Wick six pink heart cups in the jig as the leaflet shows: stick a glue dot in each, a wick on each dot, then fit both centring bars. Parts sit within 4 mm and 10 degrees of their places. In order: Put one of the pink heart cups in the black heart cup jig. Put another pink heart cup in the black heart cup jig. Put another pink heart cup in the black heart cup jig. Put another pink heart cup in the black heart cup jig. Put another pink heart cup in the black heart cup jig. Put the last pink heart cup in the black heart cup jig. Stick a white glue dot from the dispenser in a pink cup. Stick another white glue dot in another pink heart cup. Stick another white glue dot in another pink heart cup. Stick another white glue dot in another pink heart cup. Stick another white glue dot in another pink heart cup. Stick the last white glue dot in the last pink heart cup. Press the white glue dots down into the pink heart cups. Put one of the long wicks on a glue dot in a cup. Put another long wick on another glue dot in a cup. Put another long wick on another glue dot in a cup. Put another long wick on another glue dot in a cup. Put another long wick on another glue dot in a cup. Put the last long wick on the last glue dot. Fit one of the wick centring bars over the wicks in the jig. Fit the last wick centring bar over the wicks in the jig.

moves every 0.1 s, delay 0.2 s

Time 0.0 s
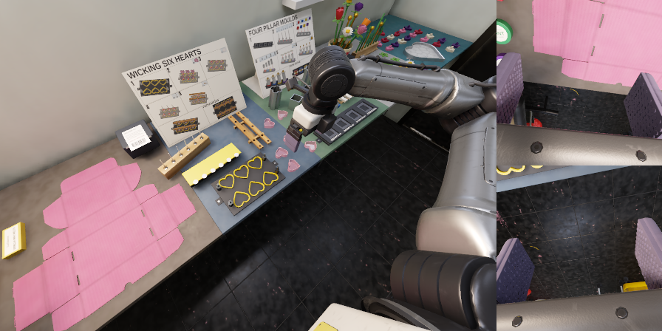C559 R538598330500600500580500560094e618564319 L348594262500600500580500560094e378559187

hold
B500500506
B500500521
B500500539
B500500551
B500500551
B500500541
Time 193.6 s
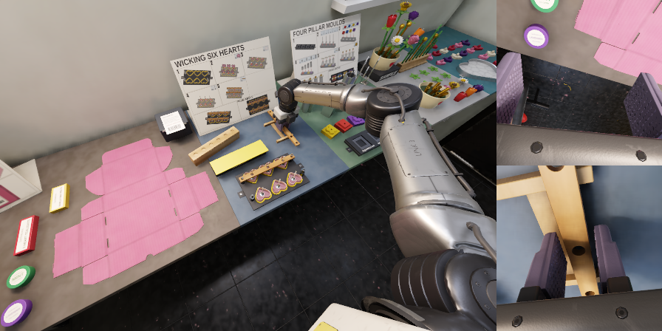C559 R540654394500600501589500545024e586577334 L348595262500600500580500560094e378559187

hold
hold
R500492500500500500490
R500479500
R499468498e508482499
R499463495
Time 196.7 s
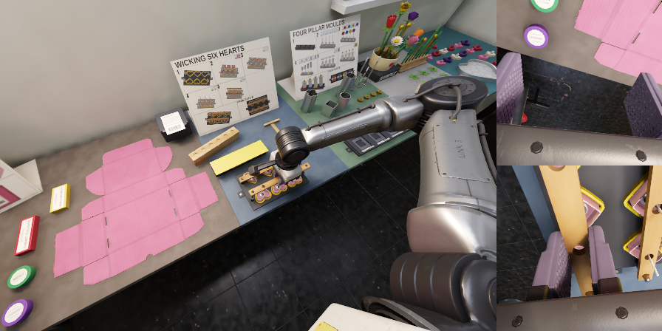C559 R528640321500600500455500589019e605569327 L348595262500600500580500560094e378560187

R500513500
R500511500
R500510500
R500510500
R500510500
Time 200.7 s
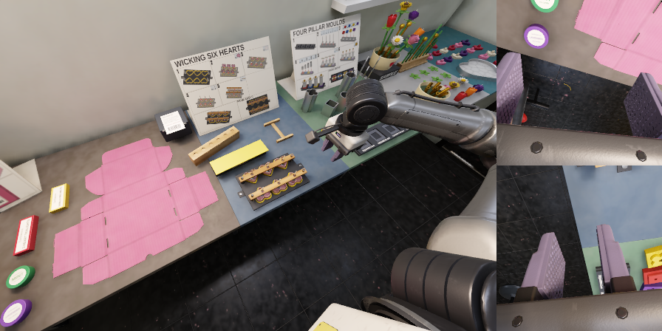C559 R563613328500600500455500589032e639574299 L348594262500600500580500560094e378559187

done
